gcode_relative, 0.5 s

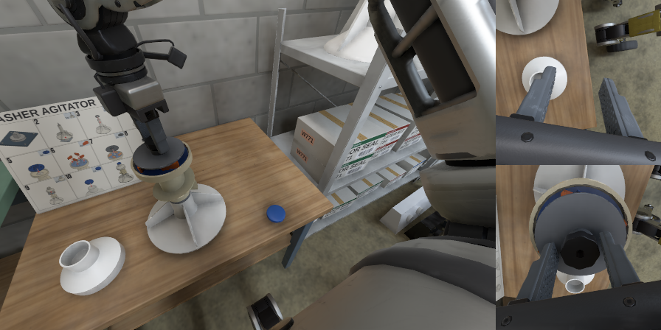R 451 -3 297, 0 0 -100, -92 -39 0, 44. L 340 216 319, -12 -32 -94, -93 36 0, 46. Base. Camera 113 -37 517, 63 -32 -71, -45 -89 0

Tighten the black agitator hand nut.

T1 G91 G1 X-0.5 Y0.2 Z0.1 A0.0 B0.1 C61.5 S44.3
